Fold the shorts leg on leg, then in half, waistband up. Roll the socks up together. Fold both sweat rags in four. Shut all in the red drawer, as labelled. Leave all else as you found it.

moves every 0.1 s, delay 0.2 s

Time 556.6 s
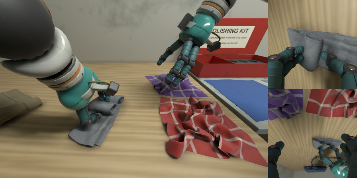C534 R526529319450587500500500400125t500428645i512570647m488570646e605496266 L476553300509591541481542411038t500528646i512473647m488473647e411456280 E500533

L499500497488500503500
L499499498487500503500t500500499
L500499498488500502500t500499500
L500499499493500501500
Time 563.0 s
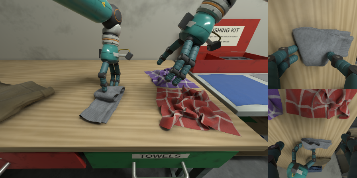C533 R526526322450587500500500400125t500428645i512570647m488570646e606494271 L478549331493594467480466408064t500541645i512460647m488460647e445469290 E500533

hold
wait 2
L500499499499500501500t500492500i500508500m500508500
L500499498498499501500t500488500i500512500m500512500
L500500497t500488500i500512500m500512500
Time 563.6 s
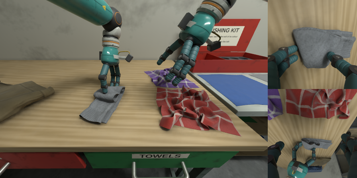C533 R526526322450587500500500400125t500428645i512570647m488570646e606494270 L478551331493594467480466408064t500541646i512460647m488460647e445470290 E500533

L499501496498500500500t500489500i500512500m500511500
L499500496t500492498i500507499m500506499
L499501497498500500500t500483495i500513497m500513497
L499501497t500478492i500517495m500517495
